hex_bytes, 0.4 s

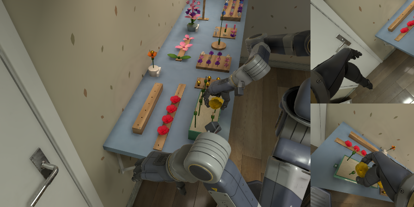R 205 695 710, 0 100 0, -89 1 46, 41, tips 15 19 124, 24 75 125, 6 75 125, -10 40 66, -21 39 60. L -18 569 314, 0 100 0, 84 0 -54, 96, tips 15 12 123, 21 -106 124, 4 -106 125, -13 -107 122, -28 -104 102. Base. Camera 872, -4 69 73, 100 6 0

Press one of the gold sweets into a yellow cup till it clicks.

80681B8D480080080091E800800800800800800800800800800800800800800800800800800800800800000800800800800800800800800800800800800800800800800800800
